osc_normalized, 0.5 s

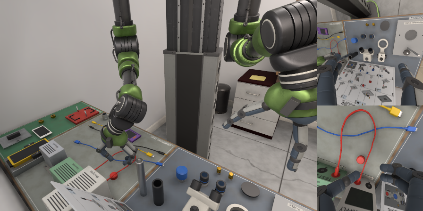R 346 -131 87, 3 0 -100, -26 96 -1, 39, tips 0 -29 130, 12 28 131, -12 28 131. L 329 281 299, -5 -30 -95, 31 90 -30, 126, tips 0 75 145, 12 -74 147, -12 -74 147. Base. Camera 700 222 569, -78 -40 -48, -43 90 -5

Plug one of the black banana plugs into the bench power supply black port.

[-0.339, 0.155, 0.002, 0.002, 0.014, 0.558, 0.37, 0.000, 0.000, 0.000, 0.000, 0.000, 0.000, 0.000, 0.000, 0.000, 0.000, 0.000, 0.000, 0.000, 0.000, 0.000, -1.00, 0.000, 0.000, 0.000, 0.000, 0.000, 0.000, 0.000, 0.000, 0.000, 0.000, 0.000, 0.000]
